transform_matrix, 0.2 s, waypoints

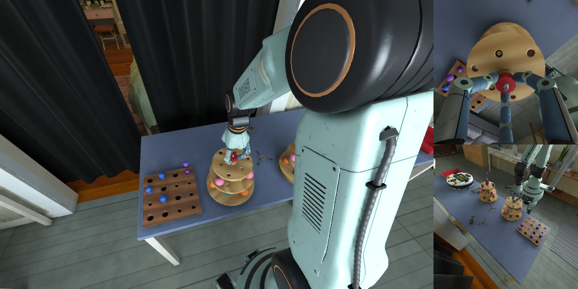R 371 -100 209, 1 0 -100, -100 4 -1, 29, tips 0 -22 146, 19 12 146, -20 11 146. Base. Camera 40 170 745, 58 -34 -74, -51 -86 0
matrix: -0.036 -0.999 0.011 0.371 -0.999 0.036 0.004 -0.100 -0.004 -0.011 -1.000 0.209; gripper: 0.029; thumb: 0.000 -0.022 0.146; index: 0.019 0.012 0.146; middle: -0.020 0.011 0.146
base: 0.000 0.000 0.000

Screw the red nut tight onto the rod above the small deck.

matrix: -0.048 -0.999 0.012 0.371 -0.999 0.048 0.003 -0.101 -0.004 -0.012 -1.000 0.209; gripper: 0.014; thumb: 0.000 -0.019 0.145; index: 0.015 0.010 0.145; middle: -0.016 0.008 0.145
